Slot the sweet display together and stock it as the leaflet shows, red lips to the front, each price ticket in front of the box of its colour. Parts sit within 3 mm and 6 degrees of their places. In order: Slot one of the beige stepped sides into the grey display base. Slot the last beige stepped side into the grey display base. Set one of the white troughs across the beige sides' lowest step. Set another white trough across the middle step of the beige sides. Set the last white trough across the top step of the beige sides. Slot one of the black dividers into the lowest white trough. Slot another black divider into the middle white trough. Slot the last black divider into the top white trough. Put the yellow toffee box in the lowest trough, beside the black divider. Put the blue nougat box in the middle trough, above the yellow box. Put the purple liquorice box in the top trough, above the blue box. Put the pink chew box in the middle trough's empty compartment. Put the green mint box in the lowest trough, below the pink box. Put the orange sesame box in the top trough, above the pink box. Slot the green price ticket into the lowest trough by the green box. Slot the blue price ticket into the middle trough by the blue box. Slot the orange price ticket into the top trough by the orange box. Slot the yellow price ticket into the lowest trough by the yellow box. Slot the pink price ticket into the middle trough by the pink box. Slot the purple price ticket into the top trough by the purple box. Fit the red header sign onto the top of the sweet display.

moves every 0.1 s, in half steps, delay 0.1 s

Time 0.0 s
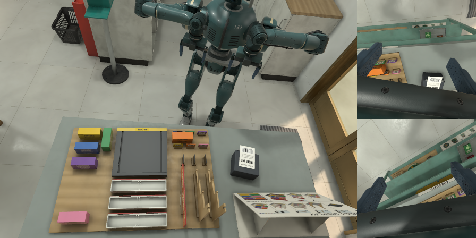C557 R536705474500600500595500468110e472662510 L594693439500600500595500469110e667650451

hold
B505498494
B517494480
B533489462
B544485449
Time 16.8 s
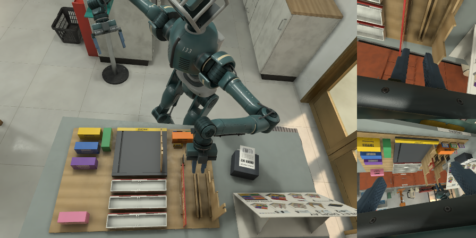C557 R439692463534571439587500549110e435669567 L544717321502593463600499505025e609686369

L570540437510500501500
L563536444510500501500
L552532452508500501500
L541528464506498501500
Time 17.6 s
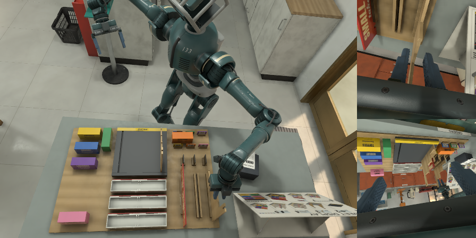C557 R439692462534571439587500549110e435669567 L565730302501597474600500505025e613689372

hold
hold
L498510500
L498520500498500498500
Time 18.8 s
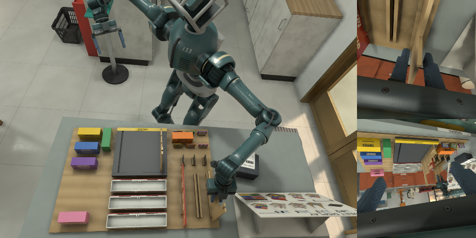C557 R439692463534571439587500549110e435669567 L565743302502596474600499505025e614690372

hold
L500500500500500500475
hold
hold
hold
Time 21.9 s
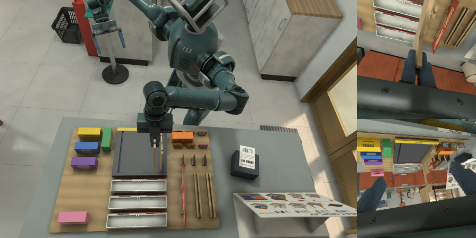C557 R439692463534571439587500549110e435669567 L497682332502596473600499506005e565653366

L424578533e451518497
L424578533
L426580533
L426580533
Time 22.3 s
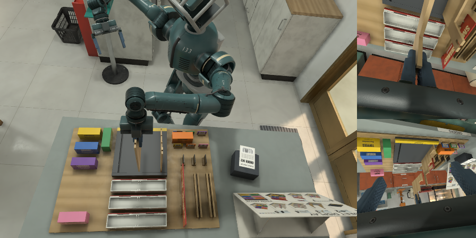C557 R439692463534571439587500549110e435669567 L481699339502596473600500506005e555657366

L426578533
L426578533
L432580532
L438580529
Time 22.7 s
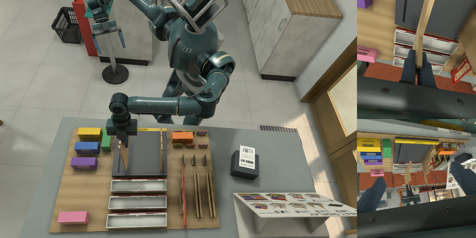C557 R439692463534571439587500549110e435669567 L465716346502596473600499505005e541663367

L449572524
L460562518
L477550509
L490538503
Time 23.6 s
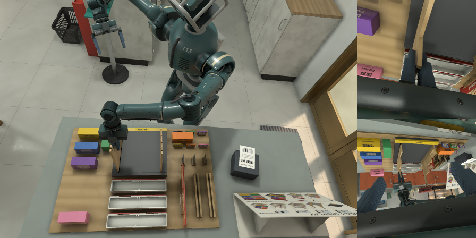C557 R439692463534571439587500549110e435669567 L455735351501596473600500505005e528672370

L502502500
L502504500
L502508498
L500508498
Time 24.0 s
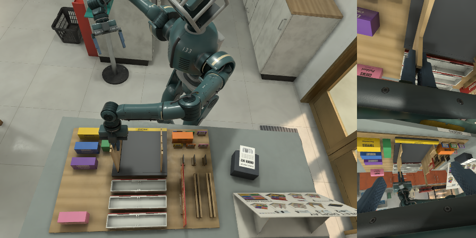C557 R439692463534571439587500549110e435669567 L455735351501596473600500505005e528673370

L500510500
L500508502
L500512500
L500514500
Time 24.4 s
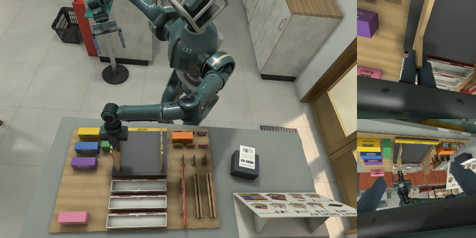C557 R439692463534571439587500549110e435669567 L455737350501596473600500505005e528674370

L500514500
L500508500
hold
L500502500
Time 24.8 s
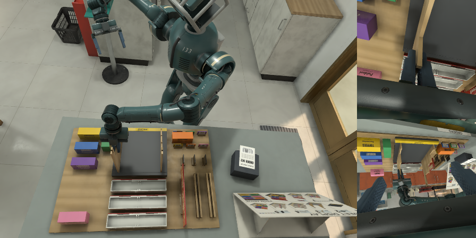C557 R439692463534571439587500549110e435669567 L455740350502596473600500505005e528675369

hold
hold
L500502500500500500517
hold
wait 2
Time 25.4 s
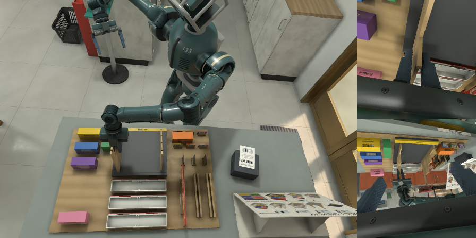C557 R439692463534571439587500549110e435669567 L455740350502596473600500505020e528675369

hold
hold
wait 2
L500500500500500500478
hold
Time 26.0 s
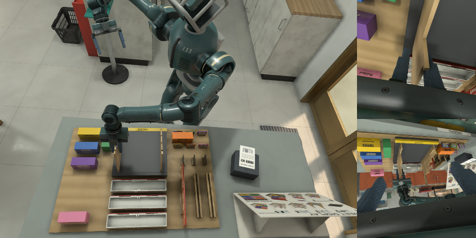C557 R439692463534571439587500549110e435669567 L455740350502596473600500505022e528675369

hold
hold
hold
hold
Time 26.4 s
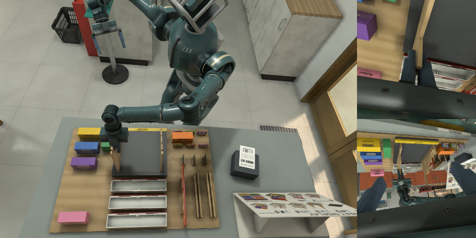C557 R439692463534571439587500549110e435669567 L455740350502596473600500505005e528675369

hold
hold
L498500500
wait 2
L500500500500500500500
hold
L500500500500500500517
hold
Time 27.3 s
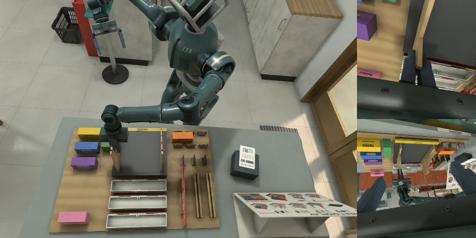C557 R439692463534571439587500549110e435669567 L455740350502596473600499505005e528675370

hold
hold
hold
hold
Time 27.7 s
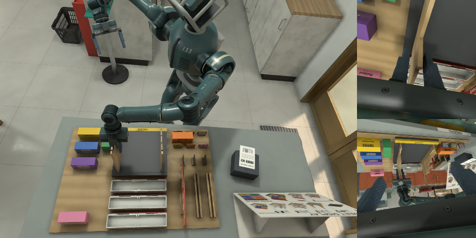C557 R439692463534571439587500549110e435669567 L455740350502596473600499505022e528675370

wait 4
L500482500
L500462500
L500438500
L500422500
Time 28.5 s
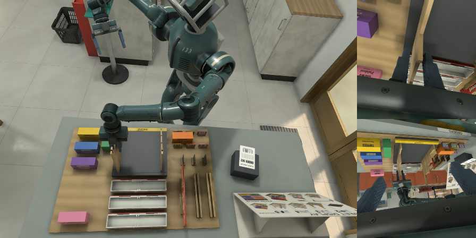C557 R439692463534571439587500549110e435669567 L455736350502596473600500505022e528673370

L503404495501494504500
L509394491503486510500
L516394484504478514500
L519404481505474518540
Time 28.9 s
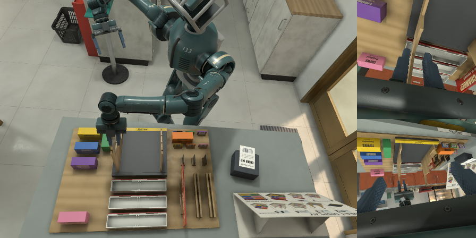C557 R439692463534571439587500549110e435669567 L456717349500596474599503510022e530666371

L524434472507464523500
L529468465510454529500
L531494463514450530500
L531504463517450532500
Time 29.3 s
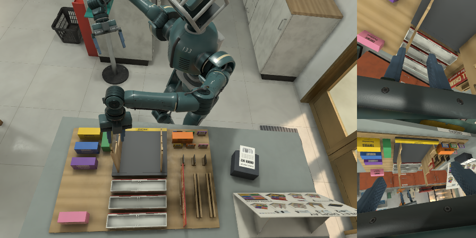C557 R439692463534571439587500549110e435669567 L461703344490597477592518535041e539661368

L531516463518452530500
L531528463518452528500
L531542465520452527500e564528479
L531552465524452527500e568532482
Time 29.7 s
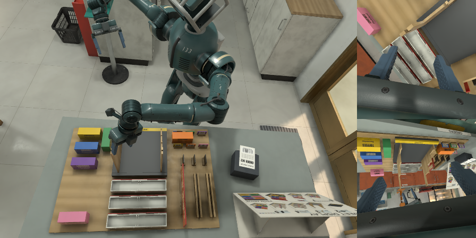C557 R439692463534571439587500549110e435669567 L467706336476596483568529568062e553666362

L533558463526452527500
L533558463528452526500
L531558463530454524500
L531554465529456522500
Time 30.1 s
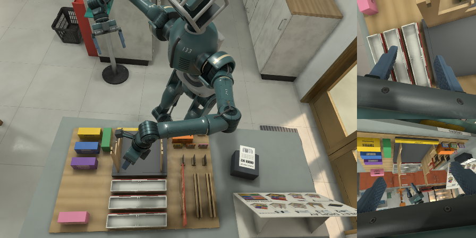C557 R439692463534571439587500549110e435669567 L474718329462592490534524591062e566673359

L528548468527462520500
L525542474525468517500
L519532479520474513500
L514524484515482508500
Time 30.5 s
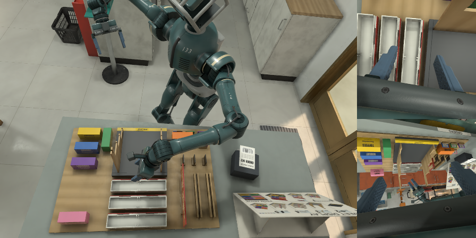C557 R439692463534571439587500549110e435669567 L480728322451587495504507600062e574681358

L507514491509490505500
hold
hold
hold
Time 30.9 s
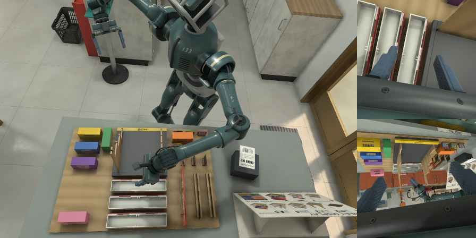C557 R439692463534571439587500549110e435669567 L482731320447585497494500600062e577683358

hold
L500508500
L500520500498502498500
L500534500
L498544500500500500500
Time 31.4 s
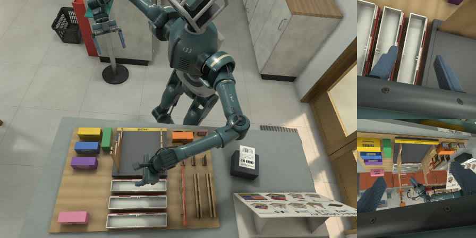C557 R439692463534571439587500549110e435669567 L482733320448585497495501600062e576683358

L500562500
L500574500
L500582500e490522499
L500582500e488518498
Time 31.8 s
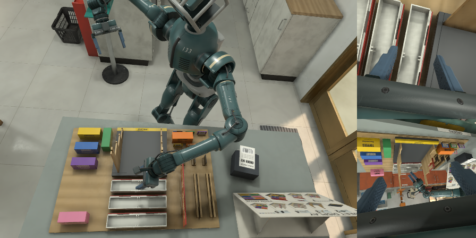C557 R439692463534571439587500549110e435669567 L482745320448585497495501600062e576688358

L500576498e490524501
L500566500e488526500
L500548500
L500532500
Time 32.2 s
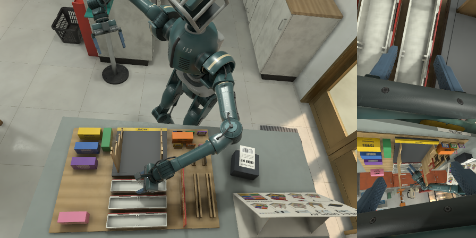C557 R439692463534571439587500549110e435669567 L482761320448585497495500600062e573692357

L500516500
hold
L500500500
L500500500500500500460
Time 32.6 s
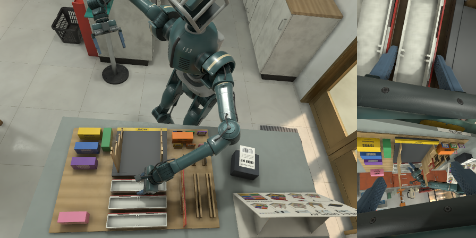C557 R439692463534571439587500549110e435669567 L482766321448585497495501600062e572694357

L500500500500500500460
L500500500500500500460
L500500500500500500490
L500500500500500500490
L500500500500500500490
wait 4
L502482500
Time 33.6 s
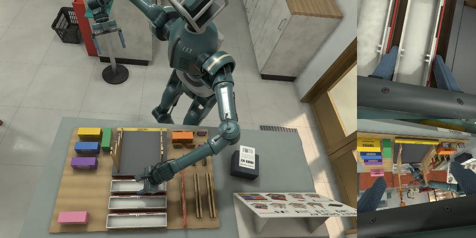C557 R439692463534571439587500549110e435669567 L482766320448585497495501600057e572694357

L502460500
L500434500
L500416500
L500398500
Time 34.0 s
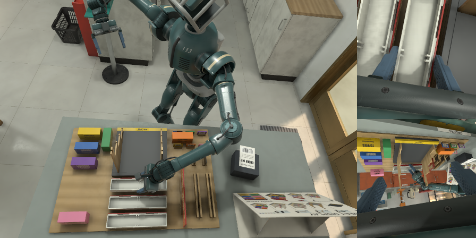C557 R439692462534571439587500549110e435669567 L482758320448585497495501600057e574691357

L500386500
L500382500
L500382502e503460504
L499382506e499458504
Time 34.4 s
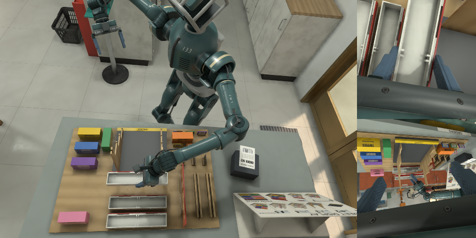C557 R439692463534571439587500549110e435669567 L482736320448585497495501600057e576684358

L498384514e499458506
L498386525
L499394536
L497418561
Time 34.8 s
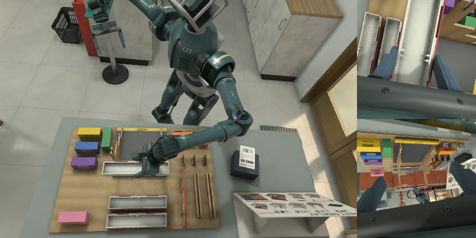C557 R439692463534571439587500549110e435669567 L482711323448585497495501600057e576676359

L496448585
L495476604
L494494612
L494514614
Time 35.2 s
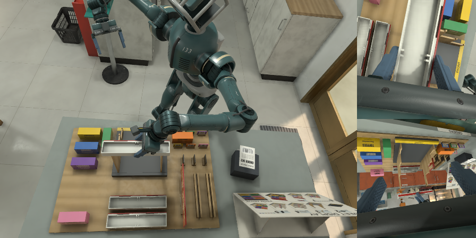C557 R439692463534571439587500549110e435669567 L481699339448585496494501600057e579672360

L494530610e510496503
L495544606e504498501
L495552604e498498500
L494560600
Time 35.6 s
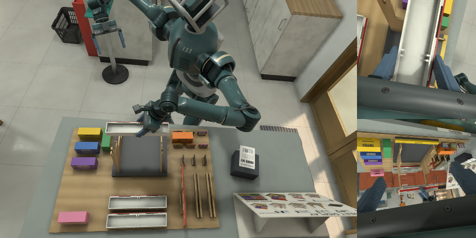C557 R439692463534571439587500549110e435669567 L480704363448585496495501600057e582671361

L493566594
L496582571
L497596547
L499606522
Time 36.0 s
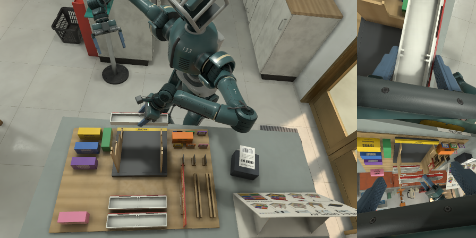C557 R439692463534571439587500549110e435669567 L478718382448585497495501600057e578672360

L499606506e489534492
L500596498e485528496
L500580498
L500562500
